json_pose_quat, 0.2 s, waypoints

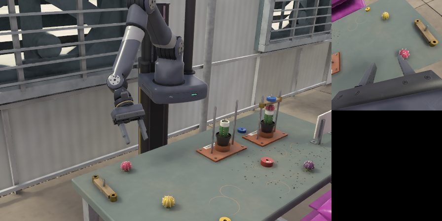R 539 -310 90, 69 13 -71, 18 -98 0, 59. Camera 1603 -618 646, -86 34 -38, 36 93 3
{"arm": {"position": [0.539, -0.310, 0.090], "rotation": [0.034, -0.922, -0.086, -0.376], "gripper": 0.059}}

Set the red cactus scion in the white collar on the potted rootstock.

{"arm": {"position": [0.548, -0.352, 0.079], "rotation": [0.026, -0.924, -0.075, -0.374]}}
